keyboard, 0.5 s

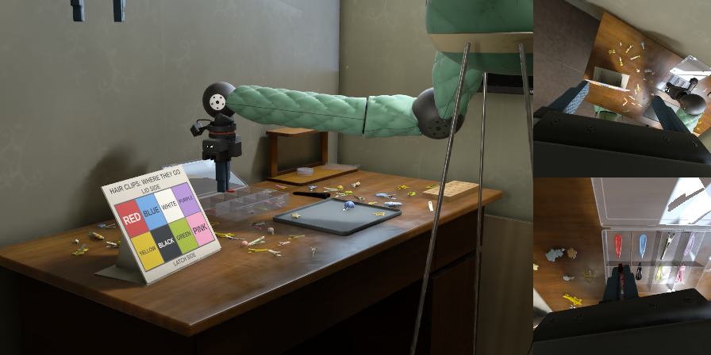R -106 381 1722, 1 100 0, 45 0 90, 6. L -328 -20 1470, 0 100 0, 46 0 89, 110. Base. Camera 450, 0 20 98, 100 0 0

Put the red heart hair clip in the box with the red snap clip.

R> a26 f12 w13 e5
